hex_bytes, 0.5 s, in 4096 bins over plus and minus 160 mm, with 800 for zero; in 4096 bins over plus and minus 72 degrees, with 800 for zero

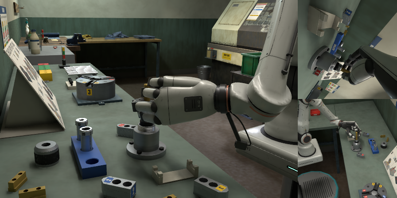R -1 230 745, -54 16 83, -84 0 -55, 13, tips 22 47 177, 34 81 178, 9 81 178, -14 58 90, -30 56 81. Camera 364, 0 27 96, 100 -1 0

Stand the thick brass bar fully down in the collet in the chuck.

800800800800800800E148097C680D80783280A801831808800800800800800800
